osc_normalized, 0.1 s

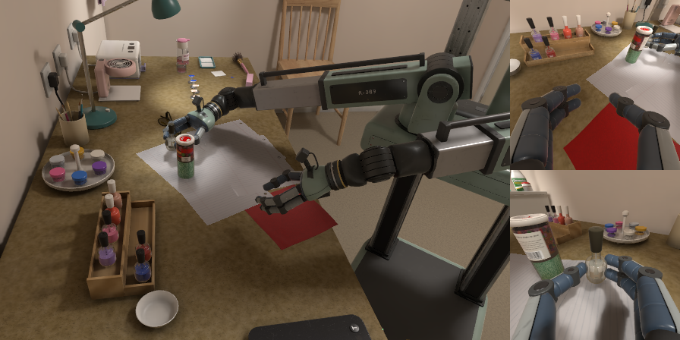R 412 -746 51, 97 -6 -22, -7 -100 0, 23, tips 0 -19 145, 12 22 146, -12 21 146. L 501 -380 106, 31 -79 -53, -93 -37 1, 41, tips 0 29 145, 12 -29 147, -12 -28 147. Camera 1099 -67 656, -70 -41 -58, -55 83 8

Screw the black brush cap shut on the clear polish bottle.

[-0.050, 0.136, 0.005, -0.001, 0.001, 0.121, 0.86, 0.000, 0.000, 0.000, 0.000, 0.000, 0.000, 0.000, 0.000, 0.000, -0.024, 0.001, 0.022, 0.117, 0.075, 0.102, 0.39, 0.000, -0.017, -0.001, 0.000, 0.022, 0.000, 0.000, 0.020, 0.000]
